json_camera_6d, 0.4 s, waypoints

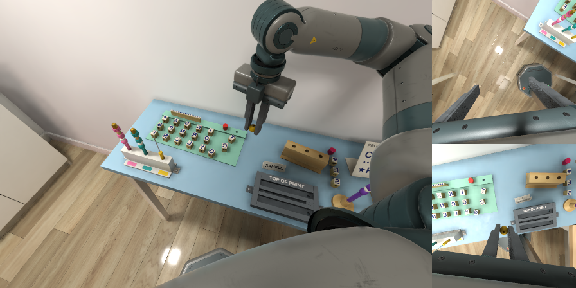R 107 -48 522, 1 60 80, 81 47 -36, 20. L -556 67 278, 0 60 80, 94 -27 21, 128. Base. Camera 652, 0 -60 -80
{"right": {"position": [0.107, -0.048, 0.522], "rotation": [0.591, -0.645, 0.484, 0.806, 0.467, -0.363], "gripper": 0.020}, "left": {"position": [-0.556, 0.067, 0.278], "rotation": [-0.347, -0.747, 0.566, 0.938, -0.275, 0.212], "gripper": 0.128}, "base": [0.000, 0.000, 0.000]}

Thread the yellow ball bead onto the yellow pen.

{"right": {"position": [-0.040, -0.059, 0.530], "rotation": [0.425, -0.723, 0.544, 0.905, 0.338, -0.258], "gripper": 0.015}, "left": {"position": [-0.557, 0.067, 0.277], "rotation": [-0.347, -0.748, 0.566, 0.938, -0.276, 0.210], "gripper": 0.128}, "base": [0.000, 0.000, 0.000]}
